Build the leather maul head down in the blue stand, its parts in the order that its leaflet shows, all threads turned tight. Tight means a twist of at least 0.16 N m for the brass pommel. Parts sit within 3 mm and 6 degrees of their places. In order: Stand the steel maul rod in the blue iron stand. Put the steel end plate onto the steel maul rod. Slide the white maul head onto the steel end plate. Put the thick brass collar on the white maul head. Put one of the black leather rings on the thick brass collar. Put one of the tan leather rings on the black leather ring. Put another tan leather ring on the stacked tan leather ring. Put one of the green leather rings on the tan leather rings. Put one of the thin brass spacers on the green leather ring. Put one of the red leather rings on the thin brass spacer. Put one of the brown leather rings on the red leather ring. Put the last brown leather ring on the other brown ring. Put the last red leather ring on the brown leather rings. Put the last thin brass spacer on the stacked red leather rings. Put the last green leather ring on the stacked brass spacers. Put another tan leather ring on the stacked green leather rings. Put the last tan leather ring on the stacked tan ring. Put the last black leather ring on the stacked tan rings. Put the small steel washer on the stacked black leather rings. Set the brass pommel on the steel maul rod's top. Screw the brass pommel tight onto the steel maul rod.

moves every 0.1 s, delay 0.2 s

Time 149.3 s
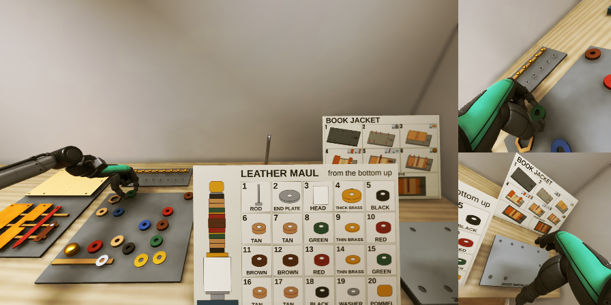C530 R609554299499600500533500595096t515488623i521606624m504606625r487607622l472604602e622534198 L411605372516598494463500407015t515475624i515432626m506456569r490460561l479460555e382546271

L534462501
L543467502m500500497l500499498e507487510
L547472502r500499498l500499498e509487512
L548474501e511488514
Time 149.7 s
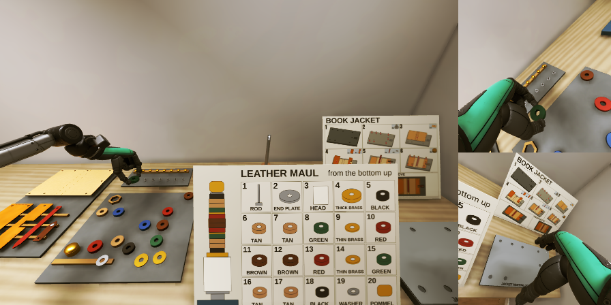C530 R609554300500600500533500595096t515488623i521606624m504606625r487607622l472604602e622534198 L422587373516599494463501407015t515475624i515432625m506456565r490459558l479459553e383541273

L549477501m500499499r499499499e513489515
L550476502
L550477501m500499499r499498500
L550477501
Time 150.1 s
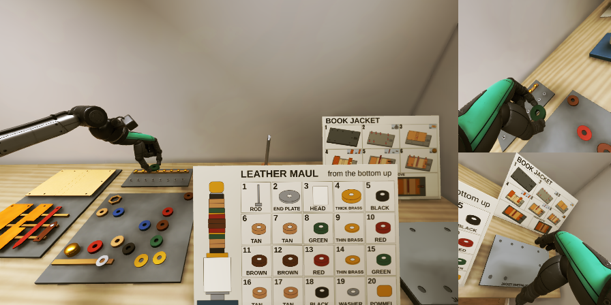C529 R609554300500600500532500595096t515488623i521606624m504606625r487607622l472604602e622534198 L440578373516599494463500407015t515475624i515432625m506456564r490459556l478458551e387537277

L550476501
L549477501
L549477501e527484518
L550477501
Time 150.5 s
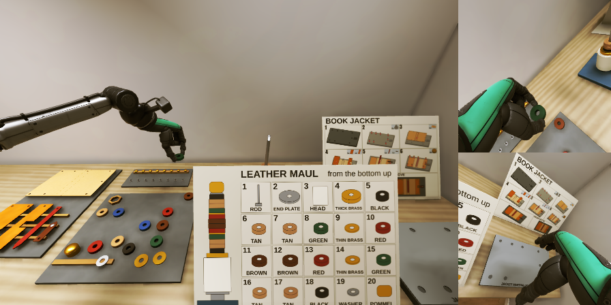C529 R609555300500600500533500595096t515488623i521606624m504606625r487607622l472604602e622534198 L461568373516599494463500407016t515475624i515432625m506455563r489457556l478458551e395533285

L550476501
L550476501
L549478501
L550479501e540486512
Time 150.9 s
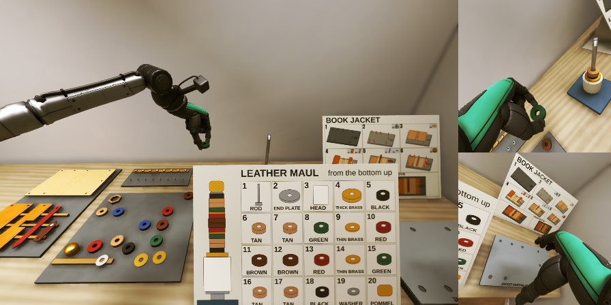C530 R609554299500600500533500595096t515488623i521606624m504606625r487607622l472604602e622534198 L485557373516598493463500407016t515475624i515432625m506455563r489457556l478458551e412525294

L551479501e544485510
L550482501e544487506
L547488501
L540497501
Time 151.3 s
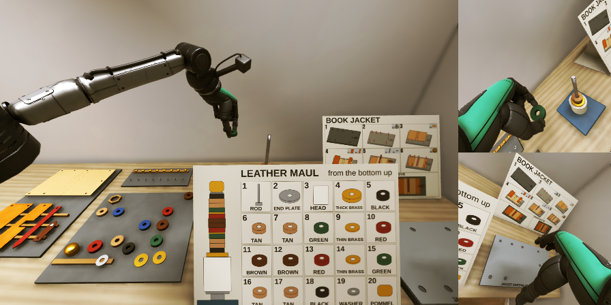C530 R609554300500600500532500595096t515488623i521606624m504606625r487607622l472604602e622534198 L506548374516598493463500407016t515475624i515432625m506455563r489457556l478458551e430520299

L530504501
L518507500
L508504500
hold
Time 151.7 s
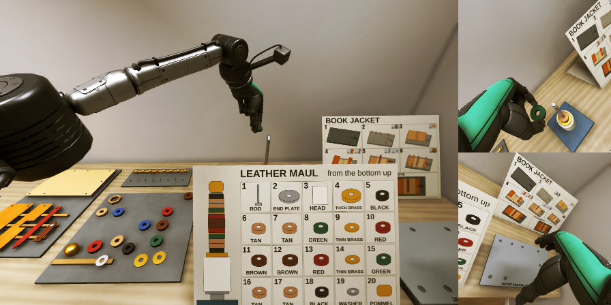C530 R609554300499600500533500595096t515488623i521606624m504606625r487607622l472604602e622534198 L521547374516598493463499407016t515475624i515432625m506455563r489457556l478458551e441519300

hold
hold
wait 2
L501500499
L504500498
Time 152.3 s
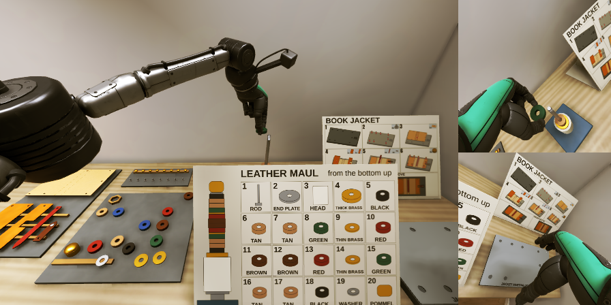C530 R609554300499600500533500595096t515488623i521606624m504606625r487607622l472604602e622534198 L523548374516598493463500407016t515475624i515432625m506455563r489457556l478458551e443520300

L506500498
L506500498
L505500499
L505500499
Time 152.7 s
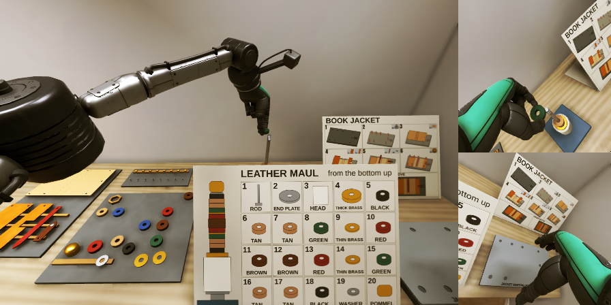C530 R609554300499600500533500595096t515488623i521606624m504606625r487607622l472604602e622534198 L525549373516598493463500407016t515475624i515432625m506455563r489457556l478458551e444520300

L505500498
L506500498
L506500498
L505500498
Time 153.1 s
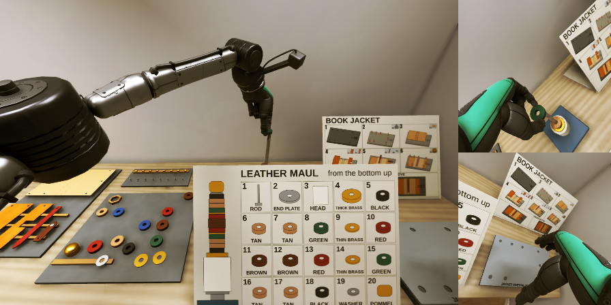C530 R609554300499600500533500595096t515488623i521606624m504606625r487607622l472604602e622534198 L527549373516598493463500407016t515475624i515432625m506455563r489457556l478458551e446520300

L503501499
Lt502491498r500500499
L499503500
L499505500
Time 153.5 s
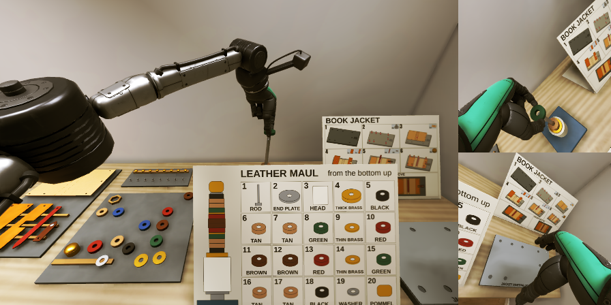C530 R609554300499600500533500595096t515488623i521606624m504606625r487607622l472604602e622534198 L529549372516598493463500407016t516475624i515432625m506455563r489457556l478458551e447520300

L500506500
L500505500
L500505500
L499505500
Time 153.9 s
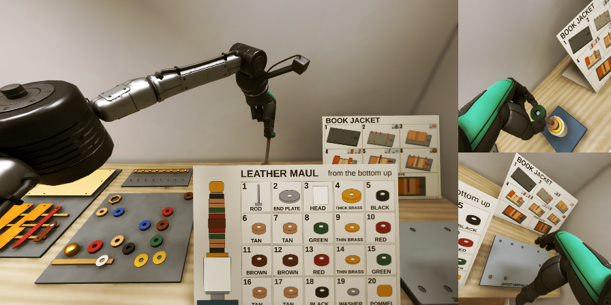C530 R609554300499600500532500595096t515488623i521606624m504606625r487607622l472604602e622534198 L529551372516598493463500407016t516475624i515432625m506455563r490457556l478458551e447521300

L499504500
hold
hold
hold
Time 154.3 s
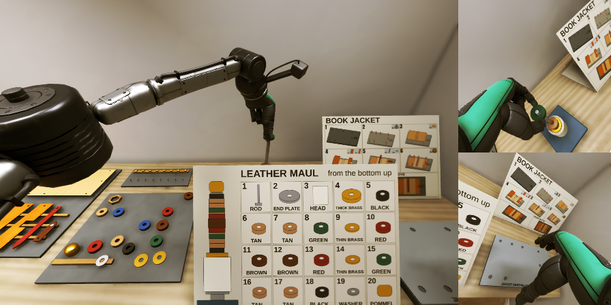C530 R609554300499600500533500595096t515488623i521606624m504606625r487607622l472604602e622534198 L529553372516598493463500407016t516475624i515432625m506455563r490457556l478458551e446522300

L499505500497500494500e492503501
L498511500495500487500
L497515501494500484500
L497515501494500484500t500492498
L497522500495500487500
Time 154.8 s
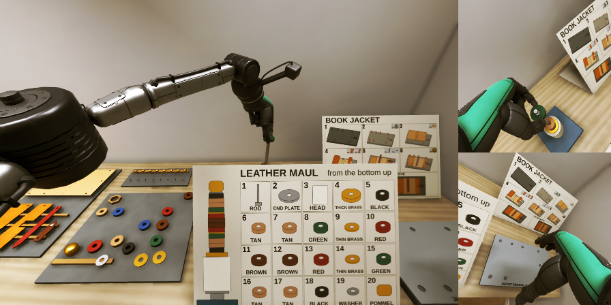C530 R609554299499600500533500595096t515488623i521606624m504606625r487607622l472604602e622534198 L529555372524596490463500407016t516475624i515432625m506455563r490457556l478458551e442524301

L499529500496500491500
L500533499498500495500
L500534499
L500528499e497510500
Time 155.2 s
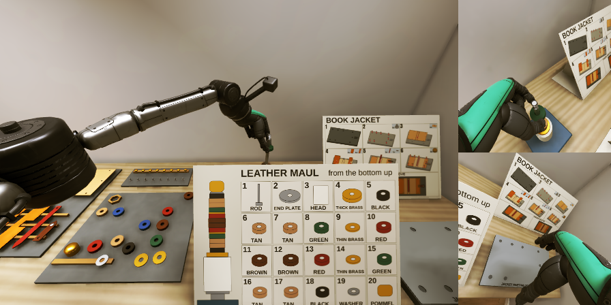C530 R609554299499600500533500595096t515488623i521606624m504606625r487607622l472604602e622534198 L528564372542589483463500407016t516475624i515433625m506455563r490457556l478458551e435533302

L500518500
L500508500
hold
hold
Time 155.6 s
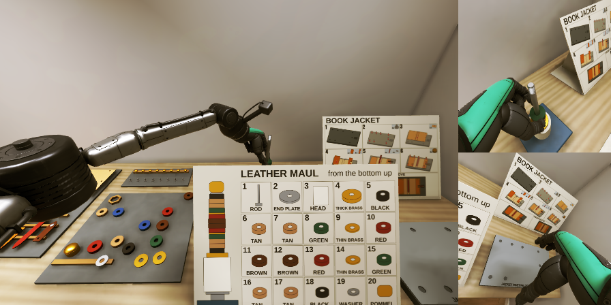C530 R609554300499600500533500595096t515488623i521606624m504606625r487607622l472604602e622534198 L529576372544588483463500407016t516475624i515433625m506455563r490457556l478458551e434538302

Lt500493499i501506499
Lt500498500i500502500
Lt500501500i500499500
Lt500501500i500499500
